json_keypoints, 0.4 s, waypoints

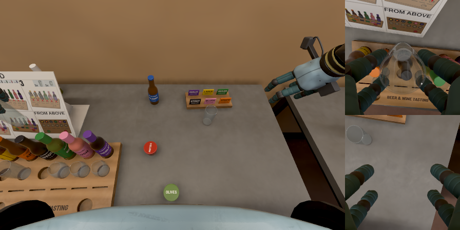R 422 -330 1125, 29 6 -96, 20 -98 -1, 66, tips 19 -41 131, 19 41 131, -19 41 131, -19 -41 131. L 378 520 1115, 17 1 -99, 13 -99 1, 33, tips 19 24 130, 19 -25 131, -19 -24 131, -19 25 131. Base. Head 0 57. Camera 122 1 1465, 54 0 -84, 0 -100 0
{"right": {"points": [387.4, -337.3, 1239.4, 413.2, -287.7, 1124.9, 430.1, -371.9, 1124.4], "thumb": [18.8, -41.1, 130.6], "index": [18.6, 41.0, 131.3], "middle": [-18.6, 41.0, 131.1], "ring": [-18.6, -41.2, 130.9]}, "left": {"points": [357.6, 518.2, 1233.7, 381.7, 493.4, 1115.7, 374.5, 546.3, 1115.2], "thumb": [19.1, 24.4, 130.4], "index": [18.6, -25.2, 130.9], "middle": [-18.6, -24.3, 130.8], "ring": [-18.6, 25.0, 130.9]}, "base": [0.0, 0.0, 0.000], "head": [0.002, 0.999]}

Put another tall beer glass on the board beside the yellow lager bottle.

{"right": {"points": [387.6, -338.0, 1238.9, 413.3, -288.1, 1124.3, 431.0, -373.1, 1124.2], "thumb": [18.8, -41.3, 130.6], "index": [18.6, 41.2, 131.3], "middle": [-18.6, 41.3, 131.1], "ring": [-18.6, -41.5, 130.8]}, "left": {"points": [277.5, 593.8, 1254.0, 300.8, 577.8, 1135.8, 294.8, 615.7, 1135.7], "thumb": [18.9, 15.9, 128.4], "index": [18.6, -10.4, 127.0], "middle": [-18.6, -10.6, 126.9], "ring": [-18.6, 10.4, 126.9]}, "base": [0.4, -0.3, 0.000], "head": [0.003, 0.999]}
